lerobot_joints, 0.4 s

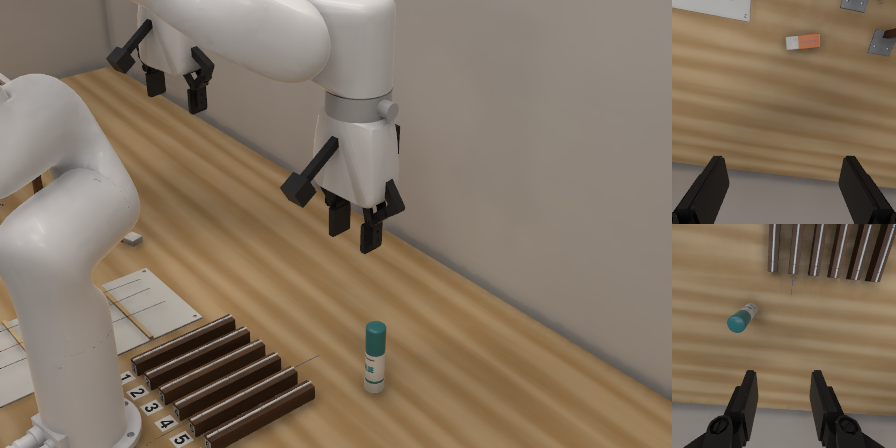R joints -68 -29 41 142 21 63 143, 380 -467 201, 0 0 -100, 7 100 0, 45. L joints 31 15 13 99 -4 66 -135, 461 -40 223, 0 0 -100, 0 100 0, 89. Camera -327 -1059 752, 64 57 -51, 66 -75 0
{"right_j1.pos": -68.0, "right_j2.pos": -29.0, "right_j3.pos": 40.7, "right_j4.pos": 142.1, "right_j5.pos": 20.9, "right_j6.pos": 62.6, "right_j7.pos": 142.9, "right_grip.pos": 51, "left_j1.pos": 31.0, "left_j2.pos": 15.0, "left_j3.pos": 13.1, "left_j4.pos": 99.3, "left_j5.pos": -3.7, "left_j6.pos": 66.1, "left_j7.pos": -134.8, "left_grip.pos": 100}

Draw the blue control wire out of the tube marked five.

{"right_j1.pos": -65.4, "right_j2.pos": -30.1, "right_j3.pos": 43.4, "right_j4.pos": 159.4, "right_j5.pos": 28.3, "right_j6.pos": 47.2, "right_j7.pos": 141.9, "right_grip.pos": 32, "left_j1.pos": 31.0, "left_j2.pos": 15.0, "left_j3.pos": 13.1, "left_j4.pos": 99.3, "left_j5.pos": -3.7, "left_j6.pos": 66.1, "left_j7.pos": -134.8, "left_grip.pos": 100}
